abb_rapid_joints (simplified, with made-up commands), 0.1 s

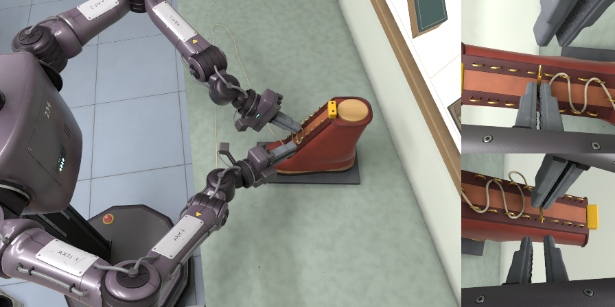R joints 92 27 -125 95 24 -34 3, 657 41 197, 83 53 -17, 13 11 99, 12. L joints 89 47 -103 102 -19 -33 26, 676 107 197, 83 -27 -48, -51 -1 -86, 3. Torso joints 713. Base. Camera 565 -500 1103, -5 51 -86, 100 -3 -8
T_ROB_R: MoveAbsJ [91.5,27.1,-125.0,95.0,23.7,-34.3,3.0], v10, fine, tool0;
T_ROB_R: g_MoveTo 12.3;
T_ROB_L: MoveAbsJ [89.3,47.3,-103.1,101.9,-19.2,-32.8,25.8], v10, fine, tool0;
T_ROB_L: g_MoveTo 3.0;
Set_torso [713.3];
Set_base [0.0,0.0,0.0];

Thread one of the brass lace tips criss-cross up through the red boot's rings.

T_ROB_R: MoveAbsJ [92.1,30.7,-122.5,94.7,17.8,-25.7,10.4], v150, fine, tool0;
T_ROB_L: MoveAbsJ [88.8,43.7,-100.0,102.2,-29.0,-43.6,34.7], v150, fine, tool0;
T_ROB_L: g_MoveTo 0.4;
Set_base [0.1,0.0,0.0];
